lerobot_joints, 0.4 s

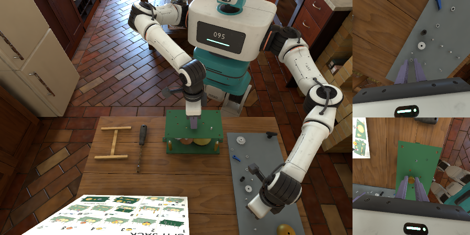R joints 114 1 -107 72 -59 81 -52, 467 53 174, -2 6 -100, -88 -47 -1, 23. L joints 93 35 -106 46 -78 82 -103, 612 373 46, 0 0 -100, -92 38 0, 19. Torso joints 372. Base. Camera 844 210 812, -47 -30 -83, -49 87 -3
{"right_j1.pos": 114.2, "right_j2.pos": 1.0, "right_j3.pos": -106.7, "right_j4.pos": 72.4, "right_j5.pos": -59.4, "right_j6.pos": 80.8, "right_j7.pos": -52.1, "right_grip.pos": 18, "left_j1.pos": 92.9, "left_j2.pos": 35.0, "left_j3.pos": -105.9, "left_j4.pos": 45.7, "left_j5.pos": -78.3, "left_j6.pos": 81.6, "left_j7.pos": -103.0, "left_grip.pos": 15, "t1.pos": 372.0, "forward.pos": 0.0, "left.pos": 0.0, "turn_left.pos": 0.0}

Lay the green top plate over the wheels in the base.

{"right_j1.pos": 113.4, "right_j2.pos": 0.9, "right_j3.pos": -107.1, "right_j4.pos": 72.8, "right_j5.pos": -60.0, "right_j6.pos": 79.9, "right_j7.pos": -51.8, "right_grip.pos": 0, "left_j1.pos": 93.0, "left_j2.pos": 35.1, "left_j3.pos": -105.9, "left_j4.pos": 45.8, "left_j5.pos": -78.3, "left_j6.pos": 81.5, "left_j7.pos": -103.0, "left_grip.pos": 15, "t1.pos": 372.2, "forward.pos": 0.0, "left.pos": 0.0, "turn_left.pos": 0.0}
